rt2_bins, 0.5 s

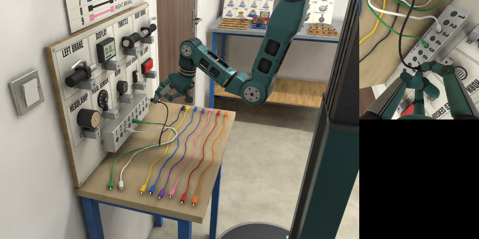R 509 -57 969, 73 15 -67, 64 19 74, 21, tips 0 29 104, 13 7 150, -11 7 150. Base. Camera 116 970 1511, 25 -83 -50, -96 -29 0

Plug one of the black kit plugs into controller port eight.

0 145 96 83 130 149 92 244 128 128 128 128 128 128 128 128 128 128 128 128
